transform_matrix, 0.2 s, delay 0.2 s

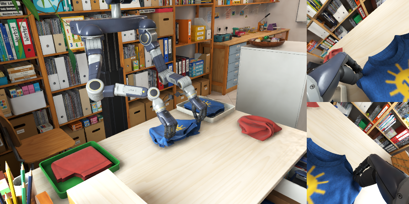R 611 -104 74, 2 0 -100, 100 -7 2, 0, tips 16 35 124, 21 48 125, 6 46 125, -12 47 122, -28 49 109. L 609 134 73, 2 0 -100, -100 -4 -2, 0, tips 15 -36 124, 21 -50 126, 5 -49 125, -12 -47 122, -27 -48 109. Base. Camera 1369 -881 717, -69 61 -38, 67 74 -5
right matrix: 0.069 0.998 0.015 0.611 0.998 -0.069 -0.001 -0.104 0.000 0.015 -1.000 0.074; gripper: 0.000; thumb: 0.016 0.035 0.124; index: 0.021 0.048 0.125; middle: 0.006 0.046 0.125; ring: -0.012 0.047 0.122; little: -0.028 0.049 0.109
left matrix: 0.039 -0.999 0.018 0.609 -0.999 -0.039 0.000 0.134 0.001 -0.018 -1.000 0.073; gripper: 0.000; thumb: 0.015 -0.036 0.124; index: 0.021 -0.050 0.126; middle: 0.005 -0.049 0.125; ring: -0.012 -0.047 0.122; little: -0.027 -0.048 0.109
base: 0.000 0.000 0.000

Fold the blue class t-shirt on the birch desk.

right matrix: 0.055 0.996 0.063 0.598 0.998 -0.055 -0.006 -0.105 -0.003 0.064 -0.998 0.109; thumb: 0.019 0.066 0.110; index: 0.019 0.030 0.116; middle: 0.005 0.038 0.120
left matrix: 0.017 -0.998 0.062 0.600 -1.000 -0.018 -0.005 0.135 0.006 -0.062 -0.998 0.109; thumb: 0.019 -0.068 0.109; index: 0.019 -0.030 0.116; middle: 0.005 -0.040 0.120; ring: -0.012 -0.046 0.122
